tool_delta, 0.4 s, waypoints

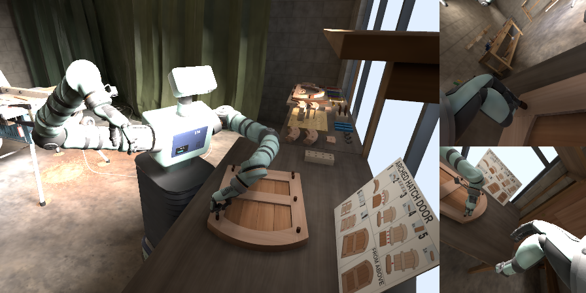R -257 295 615, 0 100 0, 84 0 -54, 59, tips 12 3 104, 18 75 105, 3 75 105. L 1 583 688, -13 99 -5, 94 14 31, 0, tips 17 -37 67, 15 -39 104, 5 -36 62. Base. Camera 641, 1 43 90, 100 -1 0

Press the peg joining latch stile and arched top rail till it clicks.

R499502501500500500499t500499500 L492509473499499490500t501499501i499496501m500500500 B500500500
